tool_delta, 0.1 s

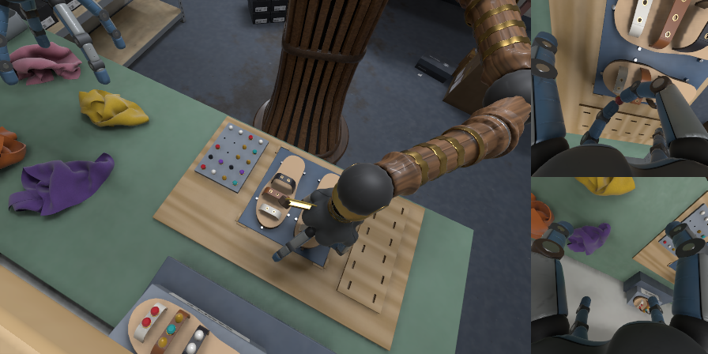R -380 392 442, -3 96 -28, 80 -14 -58, 195, tips 0 -110 179, 109 0 179, 0 109 179, -109 0 179. L 174 638 149, 0 100 1, -54 -1 84, 11, tips 0 16 162, 130 0 170, 0 -16 162, -133 0 169. Camera 743, 5 91 42, 100 -6 0

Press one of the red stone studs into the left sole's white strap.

R500500500t500500500m500500500 L499499507501500500489t500498499i500500500m500502499r496500497
